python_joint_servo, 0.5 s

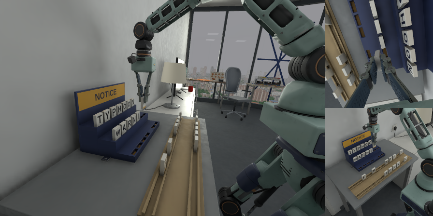R joints 2 43 -11 76 9 63 -104, 609 -92 164, -2 1 -100, 100 -2 -2, 11. Torso joints 373. Base. Camera 392 544 312, 18 -94 -28, -98 -21 6
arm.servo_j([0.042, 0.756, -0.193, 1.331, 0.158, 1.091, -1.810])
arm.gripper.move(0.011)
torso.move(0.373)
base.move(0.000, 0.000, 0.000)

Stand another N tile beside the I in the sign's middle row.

arm.servo_j([0.053, 0.819, -0.216, 1.246, 0.183, 1.110, -1.837])
arm.gripper.move(0.000)
